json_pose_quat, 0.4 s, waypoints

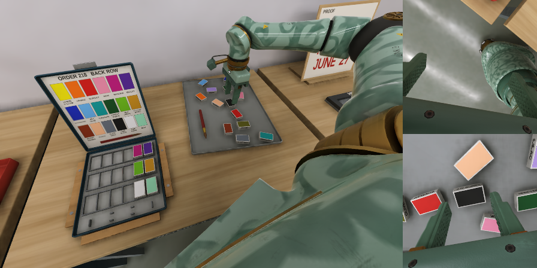R 462 -439 51, -1 0 -100, 94 -35 -1, 53. L 324 403 193, 0 0 -100, 0 -100 0, 110. Base. Head -39 53. Camera 162 -47 435, 47 -38 -80, -63 -78 0
{"right": {"position": [0.462, -0.439, 0.051], "rotation": [0.002, -0.822, -0.570, 0.003], "gripper": 0.053}, "left": {"position": [0.324, 0.403, 0.193], "rotation": [0.001, -1.000, 0.000, -0.001], "gripper": 0.110}, "base": [0.000, 0.000, 0.000], "head": [-0.681, 0.920]}

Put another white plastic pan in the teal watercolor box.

{"right": {"position": [0.461, -0.439, 0.026], "rotation": [0.002, -0.824, -0.567, 0.004]}, "head": [-0.678, 0.920]}
